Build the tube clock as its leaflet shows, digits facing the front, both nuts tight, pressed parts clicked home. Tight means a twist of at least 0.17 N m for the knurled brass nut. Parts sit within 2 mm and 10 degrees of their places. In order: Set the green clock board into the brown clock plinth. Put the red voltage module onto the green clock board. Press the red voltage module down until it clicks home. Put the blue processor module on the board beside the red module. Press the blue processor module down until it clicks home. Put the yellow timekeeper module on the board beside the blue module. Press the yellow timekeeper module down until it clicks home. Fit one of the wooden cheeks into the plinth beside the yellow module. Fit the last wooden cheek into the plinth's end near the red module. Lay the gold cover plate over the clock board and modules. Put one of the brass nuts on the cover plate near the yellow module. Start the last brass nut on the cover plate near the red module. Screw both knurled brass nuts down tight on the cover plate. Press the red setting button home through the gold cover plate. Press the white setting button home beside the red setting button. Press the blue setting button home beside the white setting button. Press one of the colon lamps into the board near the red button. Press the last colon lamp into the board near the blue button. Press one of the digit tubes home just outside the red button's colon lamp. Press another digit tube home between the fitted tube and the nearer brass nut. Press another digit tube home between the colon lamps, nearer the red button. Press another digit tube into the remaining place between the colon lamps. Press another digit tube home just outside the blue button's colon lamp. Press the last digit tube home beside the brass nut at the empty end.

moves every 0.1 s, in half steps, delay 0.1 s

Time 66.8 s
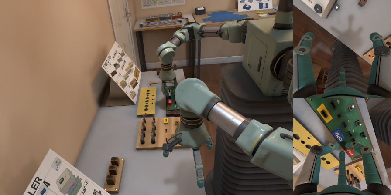C533 R515666504500600500542500409024t500480647i517510646m483510646e551601561 L525635359500600500407500538142t500582647i571459647m429459647e574589310

R480504357t500496500i504502500m496502500
R480508357500494500500t500496500i503502500
R480512361499494502500t500496500i504502500m496502500
R481518370499494502500t500496500i503502500m497502500
R486522396t500498500
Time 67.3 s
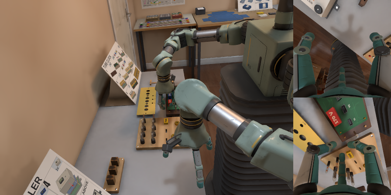C533 R509668474500600500545500411036t500474647i522513646m478513646e536603536 L525636359500600500407500538142t500582647i571459647m429459647e574589310

R490524429
R497518463
hold
hold
R502498501
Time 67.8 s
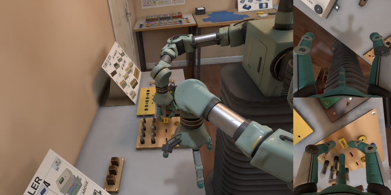C533 R507672462500600500546500411039t500472647i524514646m476514646e533606527 L525636359500600500407500538142t500582647i571459647m429459647e574589310

hold
hold
R500512503
R500526503
R502536504
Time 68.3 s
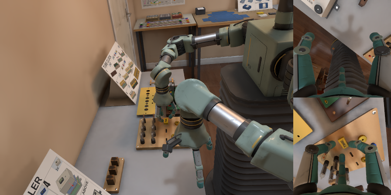C533 R507674462500600500546500411039t500472647i524514646m476514646e533607527 L525636359500600500407500538142t500582647i571459647m429459647e574589310

R500534503
hold
R502510501
hold
Rt500505500i497498500m503498500
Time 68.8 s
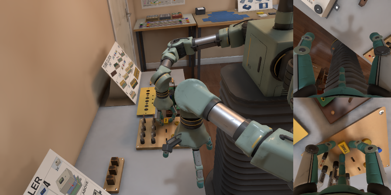C533 R507678462500600500546500411039t500472647i524514646m476514646e533610527 L525636359500600500407500538142t500582647i571459647m429459647e574589310

Ri496498500m504498500
Rt500505500i496498500m504498500
Rt500504500i496498500m504498500
Rt500502500i499499500m501499500
Rt500505498i495497498m505497498
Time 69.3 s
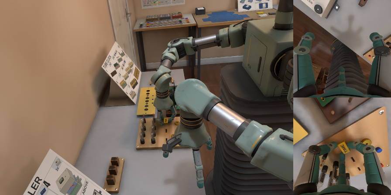C533 R507678462500600500546500411029t500478647i520512647m480511647e533610527 L525636359500600500407500538142t500582647i571459647m429459647e574589310

Rt500506497i493496496m507496496
hold
Rt500505498i492495497m506498498
Ri492494497m504500500
Rm503501500
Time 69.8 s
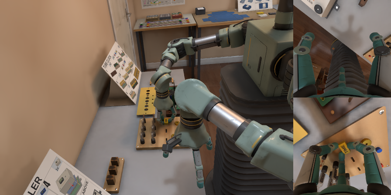C533 R507678462500600500546500411024t500481645i519512646m484508645e533610527 L525636359500600500407500538142t500582647i571459647m429459647e574589310

Ri493493497
hold
Rm504502499
hold
R502498504
